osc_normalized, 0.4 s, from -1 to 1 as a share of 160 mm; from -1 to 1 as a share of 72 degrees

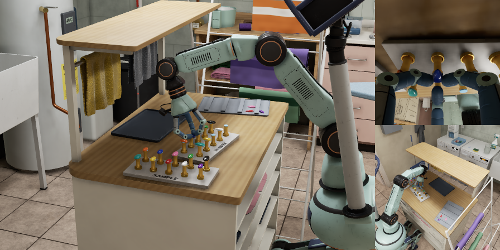R 442 116 906, -41 8 -91, -61 -76 21, 12, tips 0 -15 132, 13 8 132, -10 6 130. Base. Camera -60 1735 1600, 29 -89 -36, -95 -31 0

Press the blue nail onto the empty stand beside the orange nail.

[0.003, -0.003, -0.011, 0.000, 0.000, 0.000, 0.87, 0.000, -0.007, 0.004, 0.000, 0.000, 0.000, -0.007, 0.007, 0.007, 0.000, 0.000, 0.000]
